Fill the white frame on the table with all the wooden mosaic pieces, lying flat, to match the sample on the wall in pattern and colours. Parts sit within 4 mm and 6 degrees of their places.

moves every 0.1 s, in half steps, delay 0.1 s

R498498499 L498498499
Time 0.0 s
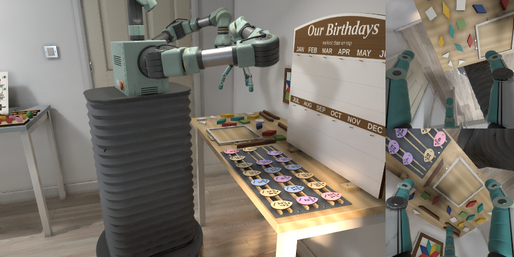C518 R548554556500600500457500590142t500418647i571541647m429541647e556514489 L539537645500600500543500410142t500582647i571459647m429459647e476492674

B500500497
B499498488
L496498498 B498496476
B496495463
B495494452
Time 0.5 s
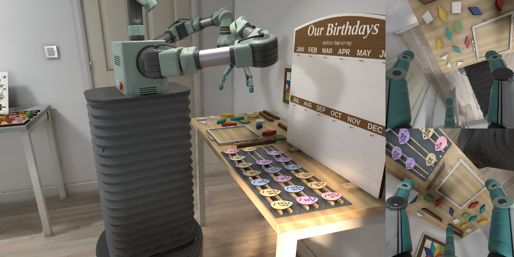C518 R548554550500600500461500592142t500418647i571541647m429541647e554514484 L543537639500600500539500408142t500582647i571459647m429459647e480492671

B494492442
B493491434
B492490427
B492490423
B492489420
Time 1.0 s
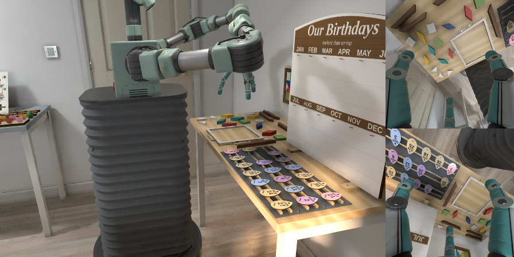C518 R543555519500600500483500599142t500418647i571541647m429541647e535514455 L558537606500600500517500401142t500582647i571459647m429459647e502492654

B492489419
B492489421
B492490425
B493491430
R496496504 B494492437
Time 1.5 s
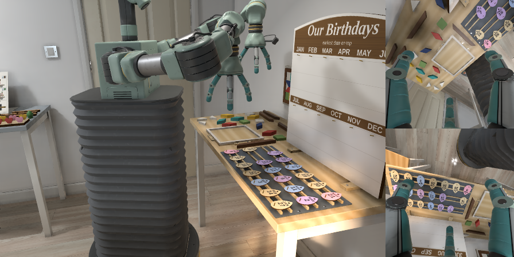C518 R526555483500600500512500599142t500418647i571541647m429541647e501514424 L566537563500600500488500401142t500582647i571459647m429459647e526492624

B495493447
B496494457
B497495469
L499498504 B498497481
hold
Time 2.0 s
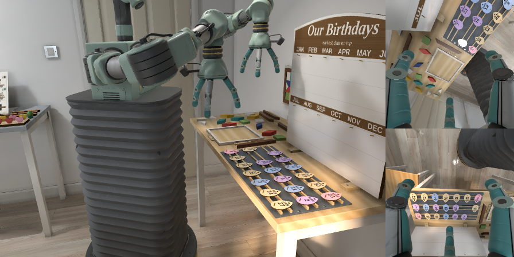C518 R513554465500600500528500596142t500418647i571541647m429541647e475514411 L565537538500600500472500404142t500582647i571459647m429459647e536492602

hold
hold
hold
hold
hold
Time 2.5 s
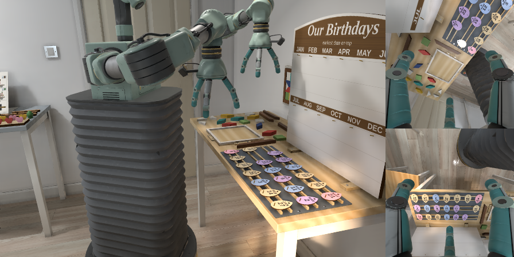C518 R512554465500600500528500596142t500418647i571541647m429541647e473514410 L565537537500600500472500404142t500582647i571459647m429459647e537492601

R490498494 L497498511t500494500i495503500m505503500
R480498489 L499498525500498500500t500488500i489506500m511506500
R461498478 L499498550500496500500t500488500i490506500m510506500
R443498466 L499496571500494500500t500491500i491505500m509505500
R420498451 L500496598500492500500t500494500i490506500m509506500
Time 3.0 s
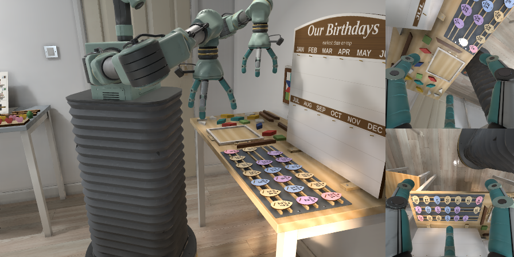C518 R509555462500600500528500596142t500418647i571541647m429541647e471514408 L565537542500600500473500404124t500570647i561465647m439465647e536492604

R403496439 L499496618500488500500t500495500i490506500m510506500
R392496430 L501498634500486500500t500495500i490506500m510505500
R387498427 L500498639500484500500t500493500i490505500m510505500
R387498427 L501498641500484500500t500493500i490506500m510506500
R390498430 L500502639500484500500t500492500i490506500m510506500
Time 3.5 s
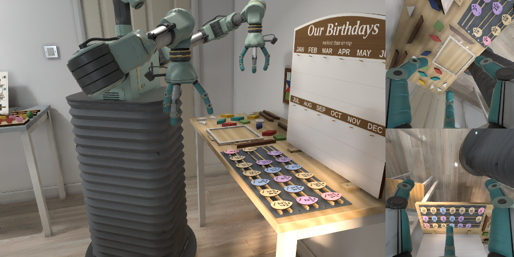C518 R488555448500600500528500596142t500418647i571541647m429541647e448516397 L565537568500600500482500402097t500561647i547473647m453473647e530493625

R405498439 L502510638500482500500t500492500i492505500m509505500
R420498449 L501524634502482499500t500491500i496502500m504502500
R442498464 L502544628502482499500t500491500i497502500m503502500
R462498475 L501564620502482501500t500491500
R480498487 L502584607501482502500t500498500i494504499m506504499
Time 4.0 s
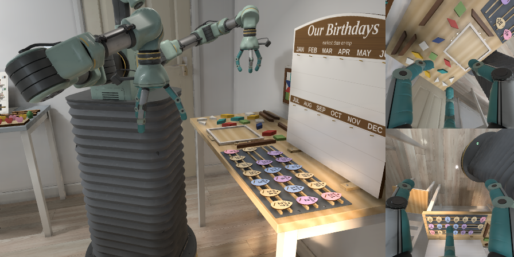C518 R470554436500600501528499596142t500418647i571541647m429541647e420517393 L565542597501600500495500400074t500548647i538478647m462478647e519498645

L502596597500482500500t500491498i485509496m515509496
L500608585500484500500t500497499i497502499m503502499
L500614575500484500500t500498500i504497501m496497501
L498620563500486500500
L498624554501486498500
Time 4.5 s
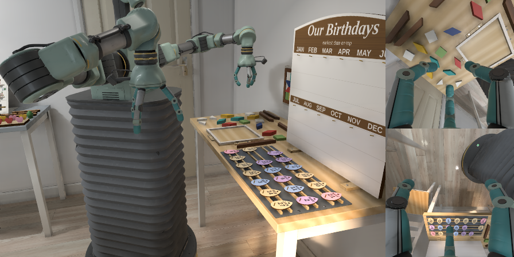C518 R468554435500600500528500596142t500418647i571541647m429541647e417518393 L566564616499600500508500400063t500542646i533481646m467481646e510510658

L498626544501490498500
L500628537499492498500m499500500
L499628527
L498624521
L497608513
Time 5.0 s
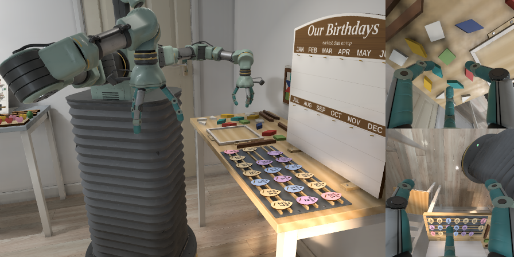C518 R468554435500600500528500596142t500418647i571541647m429541647e417518393 L566593625500600500515500401069t500543647i536479647m463479647e507521662

L498586507
L499564502
L499548502
L499528502
L498512501
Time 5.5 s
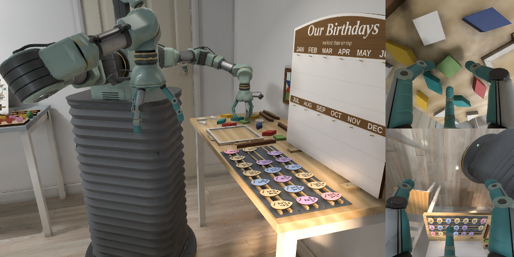C518 R468554435500600500528500596142t500418647i571541647m429541647e417518393 L566610627500600500515500401069t500543647i536479647m463479647e508528661

hold
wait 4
R496498501 L498496501
R496496501 L496494501
hold
hold
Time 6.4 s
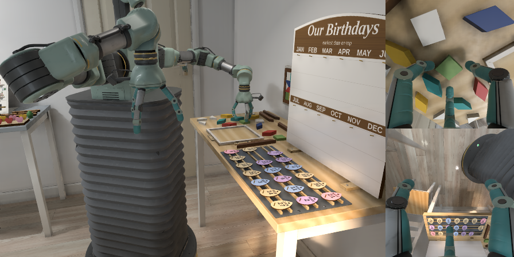C518 R468554435500600500528500596142t500418647i571541647m429541647e417518393 L566611627500600500514500401069t500543647i536479647m463479647e508528660

hold
L500510500t500496500i496503500m504502500
L501522502502500501500t500495500i495503500m505503500
L500526500t500495500
L500516500t500495500i495503500m505503500
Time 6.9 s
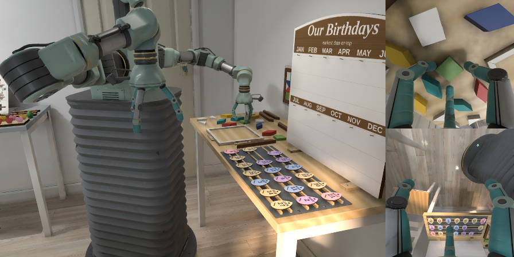C518 R468554435500600500528500596142t500418647i571541647m429541647e417518393 L566613627500600500514500401061t500539647i533481647m467481647e508529660

Lt500495500i495503500m505503500
L498500501t500495500i495503500m505503500
R496498499 Lt500495500i495503500m505503500
Lt500499499i498501499m502501499
Lt500498499i497502499m503502499
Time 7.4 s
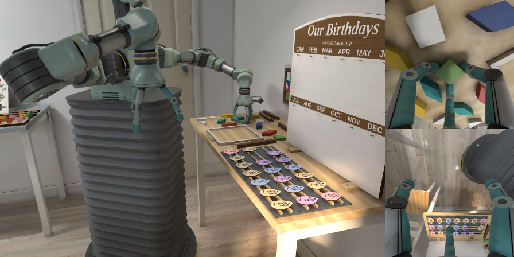C518 R468554435500600500528500596142t500418647i571541647m429541647e417518393 L566614627500600501514501401050t500534647i529484647m471483647e509530659

R498498501
Li497501499
L498496501t500498500
L498488501
L498478499
L492462494
L483450484500502500500
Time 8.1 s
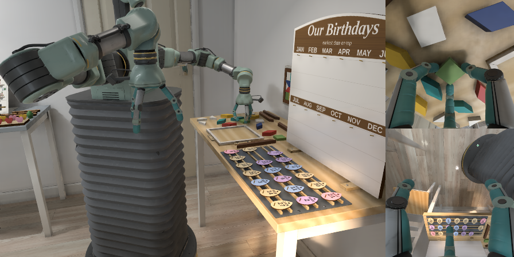C518 R468554435500600500528500596142t500418647i571541647m429541647e416518393 L566613627500600501514501401050t500534647i528484647m471484647e509529660

L463446462500504500500
L443450443500508500500
L424462425500510500500
L415476417500512500500
L410488413500512500500
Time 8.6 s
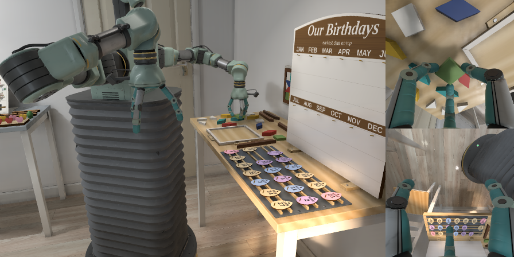C518 R468554435500600500528500596142t500418647i571541647m429541647e416518393 L556603616500600501510501400050t500534647i528484647m471484647e506526662

L409494411498512501500
L409498411498512501500
L412500412498512501500e532500475
L414506413498512501500e541504466
L420512420500510500500e545512461
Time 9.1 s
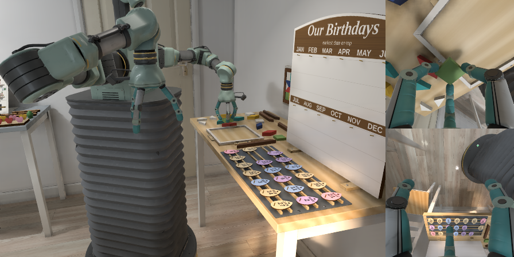C518 R468554435500600500528500596142t500418647i571541647m429541647e417518393 L537603597500600500501500400050t500534647i528484647m471484647e509527660

L435528437e540524464
L453538457498504501500
L473540478
L487530491
L496516499500500500500
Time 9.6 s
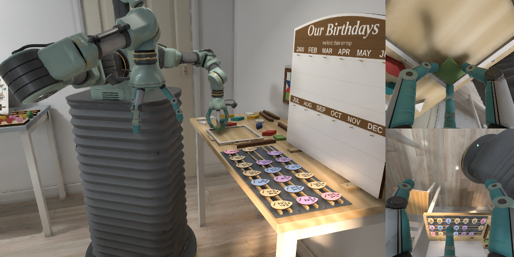C518 R468554435500600500528500596142t500418647i571541647m429541647e417518393 L526609586500600500497500400050t500534647i528484647m471484647e516531653

hold
hold
hold
L502502501501504502500
L503504503503506503500
L503508503
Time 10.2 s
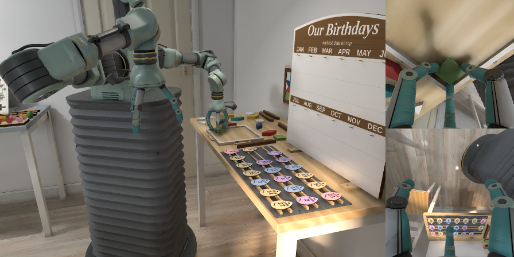C518 R468554435500600500528500596142t500418647i571541647m429541647e416518393 L526611586500600500496500400050t500534647i528484647m471484647e516533652

L501508504
L501506502501502502500
Li498502499m503501499
hold
hold
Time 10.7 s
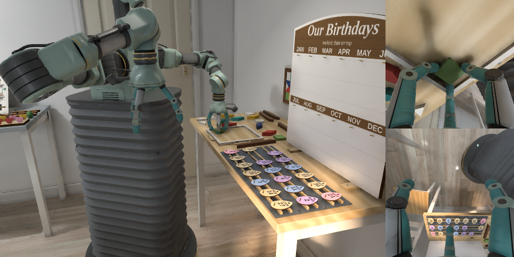C518 R468554435500600500528500596142t500418647i571541647m429541647e416518393 L527613586498600501493501400050t500534647i528484647m471484647e517533652

Li499501500m502501500
Lt500499500i499500500m501500500
Lt500501500i500499500m499500500
Lt500503500i502499500m498499500
Li502499500m498499500
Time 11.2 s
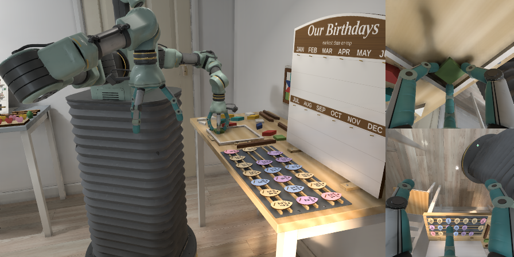C518 R468554435500600500528500596142t500418647i571541647m429541647e416518393 L527613586498600501493501400051t500534647i529484647m471483647e517533652

hold
Li501499500
Lt500499500
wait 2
L498490501t500506500i506497500m494497500
L501480502
L508462508500496500500i505497500
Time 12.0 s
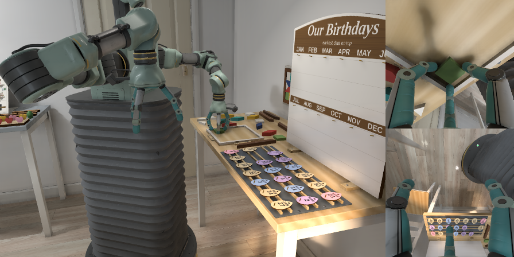C518 R468554435500600500528500596142t500418647i571541647m429541647e416518393 L527612586498600501493501400061t500539647i533481647m467481647e517533652

L521450517500490500500
L546446533499476498500
L571452547499462498500
L591464560501448498500
L601478568502438499500
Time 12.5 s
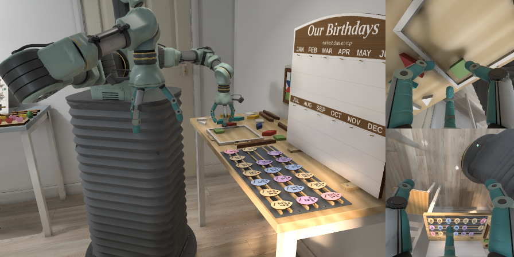C518 R468554435500600500528500596142t500418647i571541647m429541647e416518393 L536603592498600501509501400068t500542647i536479647m463479647e514528655

L606488571501430498500
L607494573499426498500
L604496571499424498500
L606498571499424498500
L606498571501424498500
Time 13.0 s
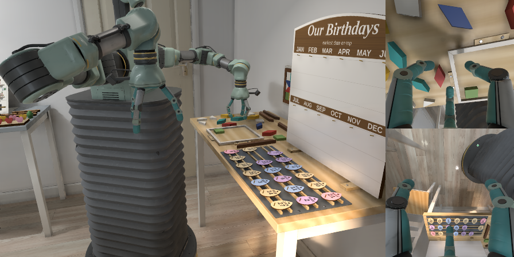C518 R468554435500600500528500596142t500418647i571541647m429541647e416518393 L559601607498600500558501419068t500542647i536479647m463479647e512527657

L606502571501428498500
L601510568501434496500
L594520564501442496500
L576532552501456498500
L559540540501470498500
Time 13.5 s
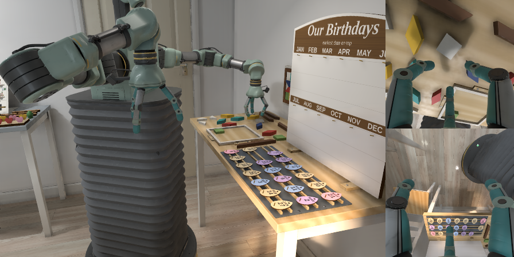C518 R468554435500600500528500596142t500418647i571541647m429541647e416518393 L581604622499600500590501457068t500542647i536479647m463479647e517529652

L535538524
L516530512
L503516503
hold
hold
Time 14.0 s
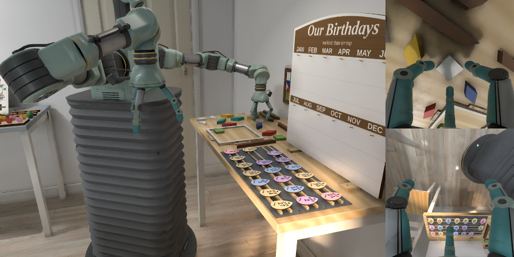C518 R468554435500600500528500596142t500418647i571541647m429541647e416518393 L587611626500600500594500466068t500542647i536479647m463479647e522534646

hold
L500510500500498500500t500495500i496502500m504502500
L500522500m505503500e509506487
L499522498t500495500i495503500
L500514500t500494500i495503500m505503500
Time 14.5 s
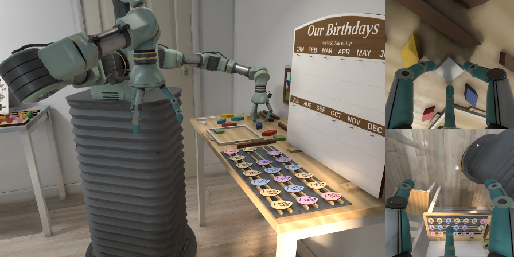C518 R468554435500600500528500596142t500418647i571541647m429541647e416518393 L587613626500600500594500466061t500538647i534481647m466481647e522535646

Lt500494500i495503500m505503500
Lt500494500i495503500m505503500
Lt500494500i495503500m505503500
Lt500498499i497501499m504502499
hold
hold
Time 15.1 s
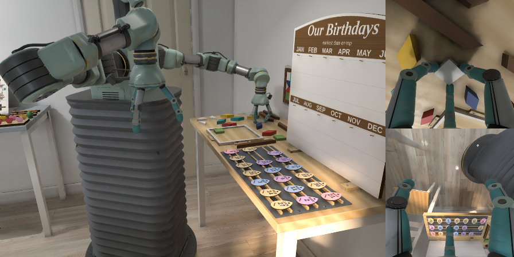C518 R468554435500600500528500596142t500418647i571541647m429541647e416517393 L588614626500600500594500466050t500532647i529483647m471484648e523535645

hold
Lm503501499
L496488499
L495476497
L489458489
L479444477499498498500
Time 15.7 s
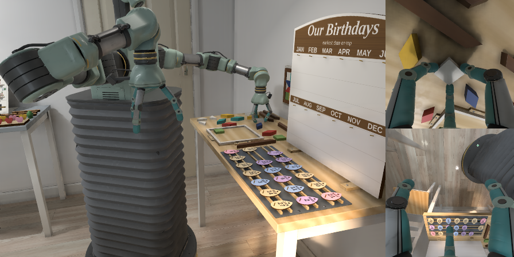C518 R468554435500600500528500596142t500418647i571541647m429541647e416517393 L587613626500600500594500466050t500532646i529483647m471483647e522534646

L460440451500496500500
L441446427500492500500
L425464406500490500500
L416478398500486500500
L413490395498486501500
